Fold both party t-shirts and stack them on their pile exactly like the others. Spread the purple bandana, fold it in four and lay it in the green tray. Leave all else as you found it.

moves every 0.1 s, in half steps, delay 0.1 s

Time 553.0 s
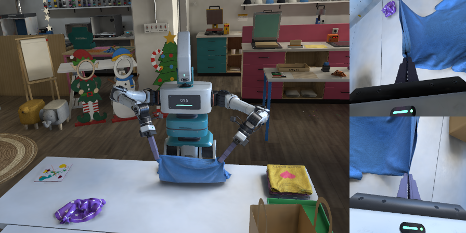C521 R472700615528586457487459410004e411639707 L549700604435572478514541590003e618671687

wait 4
R500500503 L502500501
R501500506 L502500504 B501500500
R502500507 L501500508 B503500500
R501500508 L500500510 B505500500
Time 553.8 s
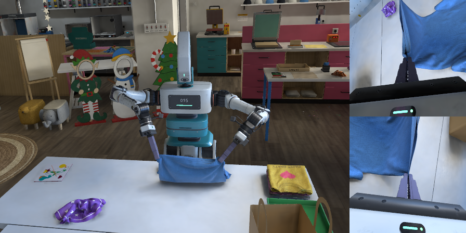C521 R472700616528586457487459410004e411639707 L549700604435572478514541590003e618671687

R500500513 L501500511 B507500500
R502500517 L503500515 B509500500
R504500518 L504500518 B510500500
R504500521 L503500522 B511500500
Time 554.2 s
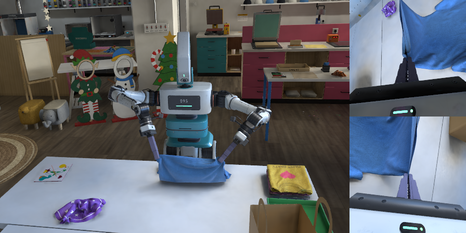C521 R472700616528586457487459410004e409638706 L549700604435572477514541590003e620672686

R502500524 L503500525 B511500501
R503500525 L503500525 B512500501
R505500527 L505500527 B514500500
R505500529e490486515 L503500528 B515500500
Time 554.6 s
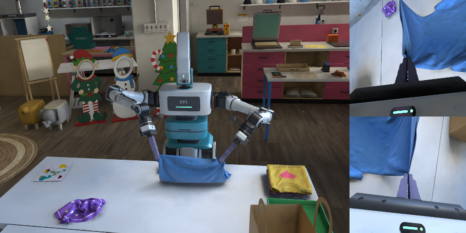C521 R472700616528586457487459410004e406637703 L549700604435572477514541590003e624673685

R504500531 L504500531 B515500500
R503498532 L504500534 B516500501
R504500531 L504500534 B516500501
R505502532 L504500531 B516500500
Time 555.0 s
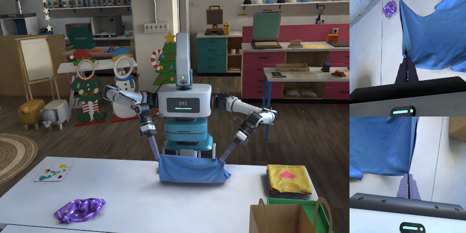C521 R472700616528586457487459410004e402635700 L550700604435572477513541590003e628673683

R505500532 L505500532 B516500500
R504498531 L505500532 B516500500
R504500531 L505500529 B516500501
R504500531e493488515 L505500529 B515500501
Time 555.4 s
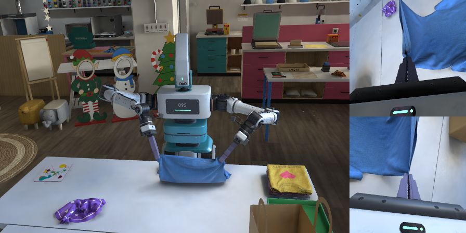C521 R472700616528586457487459410004e399634696 L550700604435572477513541590003e631673682

R503500528 L503500528 B514500500
R505500527 L503500528 B513500500
R503500525 L503500525 B513500500
R503500522 L503500522 B512500500
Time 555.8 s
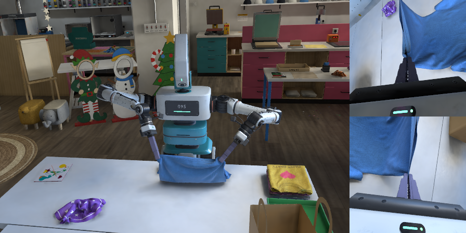C521 R473700616528586457487459410004e396632692 L550700604435572477513541590003e634672680

R502500520 L502500520 B510500500
R504500518 L502500517 B509500501
R502500517 L503498515 B507500501
R501500511 L501500511 B506500500
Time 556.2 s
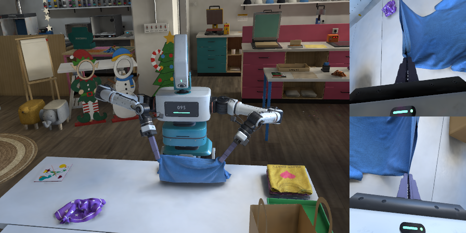C521 R473700615528586457487459410004e394631689 L550700604435572477513541590003e635671679

R501500508 L500500510 B505500500
R501500506 L501500506
hold
hold
